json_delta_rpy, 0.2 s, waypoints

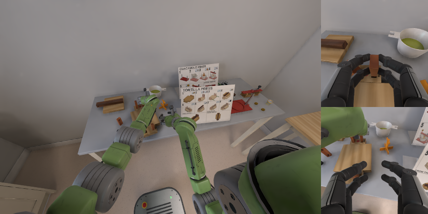R 529 -151 179, 77 14 -62, 17 -99 0, 32, tips 18 -24 146, 18 24 146, -18 24 146, -18 -24 147. L 800 -20 117, 78 22 -59, 20 -97 -10, 11, tips 18 13 145, 18 -14 146, -18 -14 146, -18 13 145. Base. Camera 111 -19 750, 66 -15 -74, -22 -98 0

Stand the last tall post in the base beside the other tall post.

{"right": {"position": {"x": -0.2, "y": 0.1, "z": 0.0}, "rotation": {"roll": -0.1, "pitch": 0.0, "yaw": 0.0}, "thumb": {"thumb_x": 0.0, "thumb_y": 0.5, "thumb_z": 0.3}, "index": {"index_x": 0.0, "index_y": -0.3, "index_z": 0.2}, "middle": {"middle_x": 0.0, "middle_y": -0.3, "middle_z": 0.2}, "ring": {"ring_x": 0.0, "ring_y": -0.2, "ring_z": 0.4}}, "left": {"position": {"x": -0.4, "y": -1.1, "z": -1.9}, "rotation": {"roll": -0.1, "pitch": 0.0, "yaw": 0.0}, "grip": 0.00, "thumb": {"thumb_x": 0.0, "thumb_y": -29.0, "thumb_z": -17.8}, "index": {"index_x": 0.0, "index_y": 42.0, "index_z": -28.8}, "middle": {"middle_x": 0.0, "middle_y": 41.9, "middle_z": -28.8}, "ring": {"ring_x": 0.0, "ring_y": -41.1, "ring_z": -28.5}}, "base": {"forward": -0.1, "left": -0.1, "turn_left": 0.0}}
